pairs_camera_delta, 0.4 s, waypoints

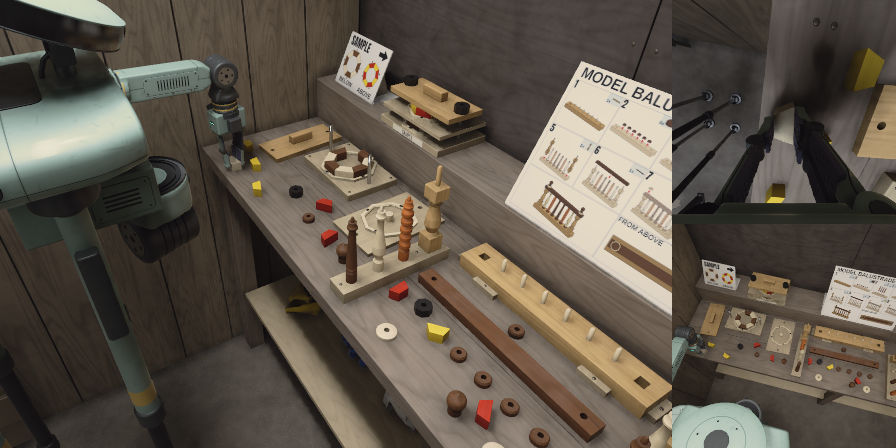R -282 -177 1431, 0 79 61, 76 -40 51, 23. Base. Camera 763, 0 -79 -61

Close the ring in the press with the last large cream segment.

position x=+40 y=-31 z=-24 rotation rx=+0.0 ry=-3.2 rz=-2.6 grip=-23 | base forward=+0 left=+0 turn_left=+0.0
